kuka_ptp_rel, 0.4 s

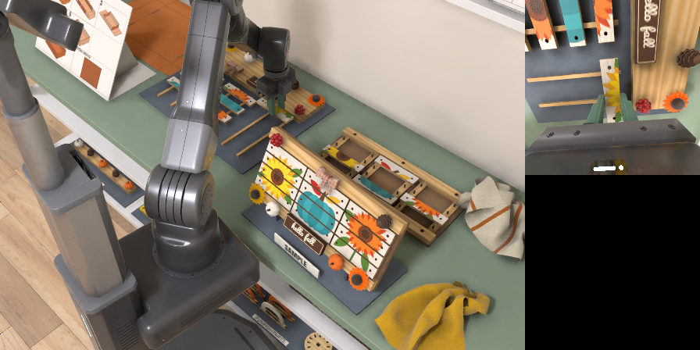R joints -38 54 78 -1 47 122, 539 283 61, 0 -1 -100, 99 11 0, 27. Torso joints 494. Base. Camera -300 -776 1229, 40 55 -73, 79 -61 -2

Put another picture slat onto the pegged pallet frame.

PTP_REL {A1 0.68, A2 -1.20, A3 0.92, A4 0.01, A5 0.25, A6 -0.69}
GRIP(0.0)
